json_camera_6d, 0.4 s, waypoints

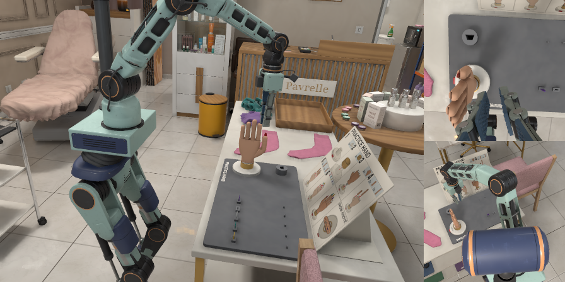R 198 -78 1184, -5 90 42, 16 43 -89, 19. Base. Camera 693, 5 -90 -42
{"arm": {"position": [0.198, -0.078, 1.184], "rotation": [0.986, -0.021, 0.166, 0.159, 0.426, -0.890], "gripper": 0.019}, "base": [0.000, 0.000, 0.000]}

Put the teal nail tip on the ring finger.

{"arm": {"position": [0.166, 0.004, 1.123], "rotation": [0.840, -0.186, 0.509, 0.540, 0.380, -0.751], "gripper": 0.019}, "base": [0.000, 0.000, 0.000]}
